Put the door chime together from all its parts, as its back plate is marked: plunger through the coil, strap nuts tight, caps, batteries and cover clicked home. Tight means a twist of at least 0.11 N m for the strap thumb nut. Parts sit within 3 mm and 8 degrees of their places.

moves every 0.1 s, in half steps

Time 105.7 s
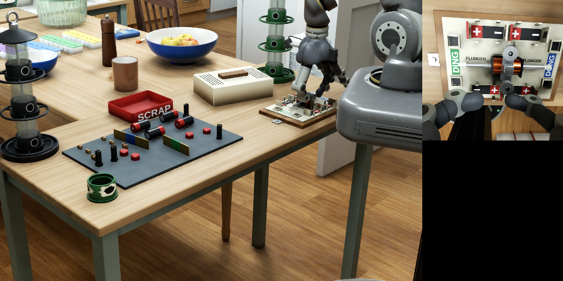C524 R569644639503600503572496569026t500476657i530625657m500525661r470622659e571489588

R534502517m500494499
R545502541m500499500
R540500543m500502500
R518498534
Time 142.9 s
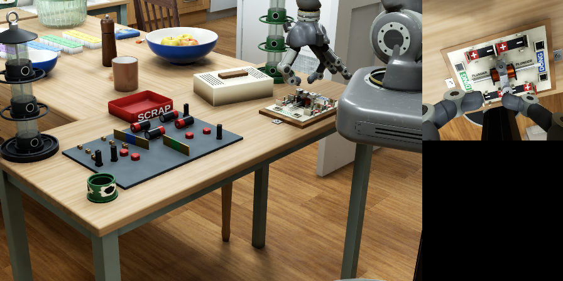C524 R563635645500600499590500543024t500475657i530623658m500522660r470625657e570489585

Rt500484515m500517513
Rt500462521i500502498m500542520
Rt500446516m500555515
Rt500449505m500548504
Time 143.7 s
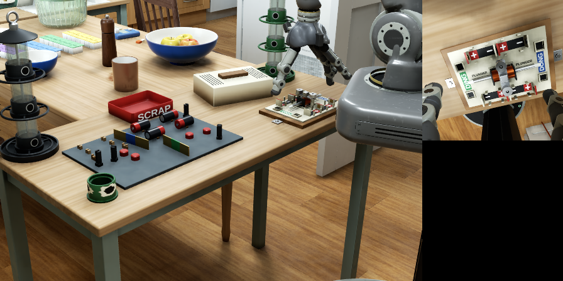C524 R563635645500600499590500543152t500410677i530623659m500590678r470625657e570489585

R497490499t500506499i500502498m500492500
R493478499t500510499m500488500
R474476497500492500500t500510499m500488500
R455482492502482499500t500509499m500489499
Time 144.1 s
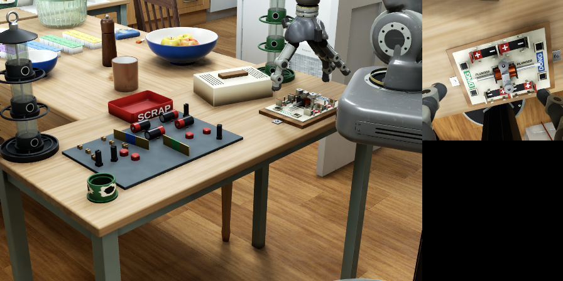C524 R561632645500600500590500544139t500417676i530622659m500580678r470625657e571488582

R439490491502472499500t500508500m500489500
R429496489502466499500t500507500m500488500
R427500490501462497500t500507500m500488500
R425502491501460497500t500507500m500488500
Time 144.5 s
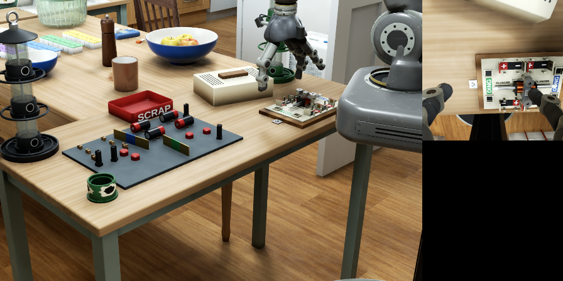C524 R545630643502600501575498566113t500427676i530622659m500564678r470625657e567488579

R427500490502458499500t500508500m500488500
R430500491502456499500t500508499m500488500
R430500491502454499500t500509500m500488500
R429500489502454499500t500509500m500488500
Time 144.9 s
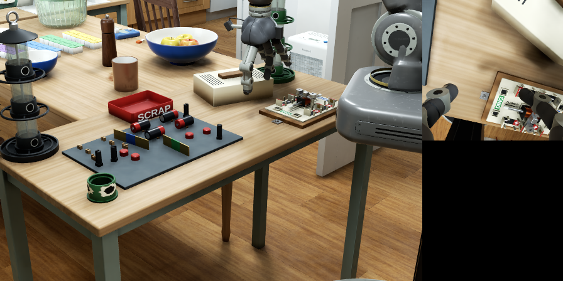C524 R529631641503600503548496588090t500436676i530622659m500549678r470625657e561490579

R429500489503452501500t500510500m500488500
R430500491503452501500t500510500m500488500
R430500491502454499500t500510500m500488500
R430500491503454501500t500510500m500488500
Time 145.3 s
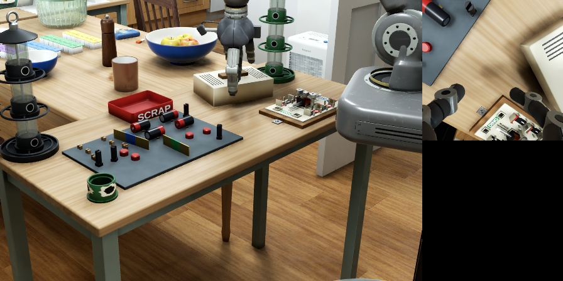C524 R513631638502600506513494599065t500447676i530622659m500535678r470625657e556493580

R429500489503456501500t500511500m500488500
R429498489503456501500t500512500m500495500
R427502490501458502500t500512500m500495500
R430506491501460502500t500512500m500497500
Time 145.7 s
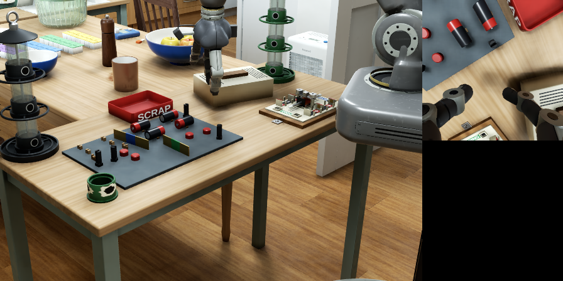C524 R499631636499600507482493598045t500457676i530622659m500525678r470625657e551496581

R435510493503464501500t500513500m500497500
R441516492503470501500t500513500
R455524494501478502500t500504499i500502498m500493498r500499501
R470528496501484502500t500510496i500499500m500481493r500495504
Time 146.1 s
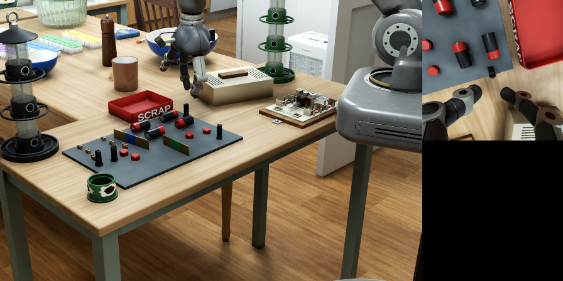C524 R484635634497600508456492589026t500472676i530622660m500521678r470625657e545501584

R484524499501490502500t500503499i500503497m500497499r500499500
R492520497501494502500t500510497i500501499m500492497r500497503
Rt500500502i500505496m500511504r500503497
Ri500505496
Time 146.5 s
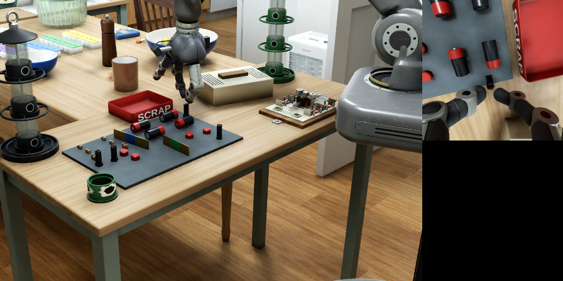C524 R481639634496600508451491587010t500478674i530619662m500512675r470623659e542503585

hold
Ri500503497r500503497
Ri500502498r500503497
Rr500503497
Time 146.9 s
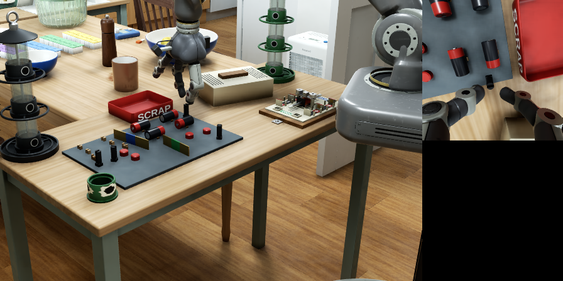C524 R481639634496600508451491587022t500476676i530624658m500521678r470619662e542503585

R500504500500496500500
R502514499498476501500r500503497
R503526501498458501500r500503497
R501530502501470502500r500503497
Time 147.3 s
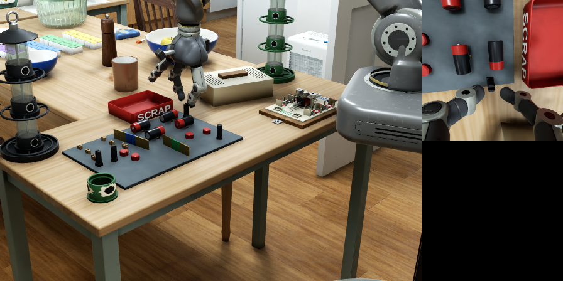C524 R481642634494600507437491577022t500476676i530625657m500521678r470617664e543504588

R500530500501490502500
R499518498r500505496
Rr500506495
hold
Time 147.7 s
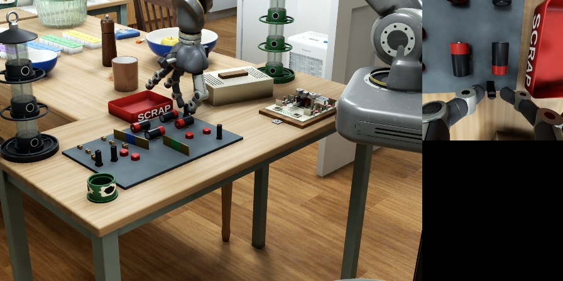C524 R481646634493600507433491574022t500476676i530625657m500521678r470617664e542506590

Rr500505496
Rt500505500m500496500r500506494
Rm500495500
Rt500506500m500495500
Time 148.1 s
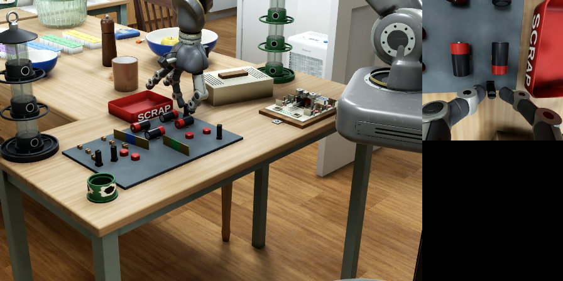C524 R481646634493600507433490574017t500479676i530625657m500519678r470622659e542506590

Rt500506500m500495500r500502498
Rt500505500m500495500
Rt500501500m500499500
Rt500506497i500497502m500490495r500498502
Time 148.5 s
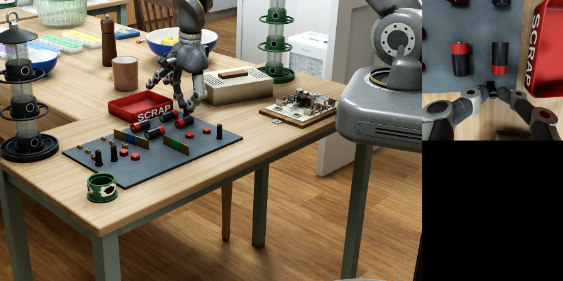C524 R481646634493600507434490574010t500482677i530625657m500516679r470624657e542506590

Rt500512494i500493506m500480490r500496504
R503498501t500517492i500493506m500474487r500493506
R509480500i500492506m500476489r500492506
R521464501502500499500i500492506r500492506
